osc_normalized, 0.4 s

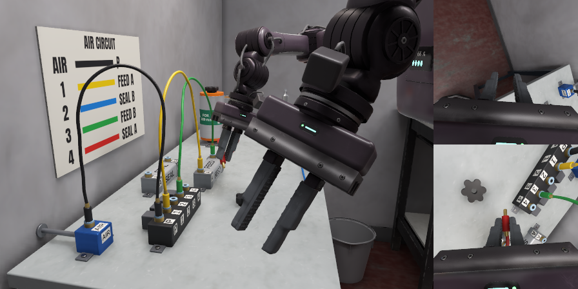R 453 -265 118, 33 14 -93, 86 36 36, 12. L 468 232 191, 51 13 -85, 69 -65 32, 27. Base. Camera 532 527 356, -7 -96 -26, -100 8 -1

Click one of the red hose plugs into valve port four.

[0.218, 0.080, 0.003, -0.370, -0.153, 0.189, 1.00, 0.001, 0.002, -0.001, 0.000, 0.000, 0.000, 0.50, 0.000, 0.000, 0.000]
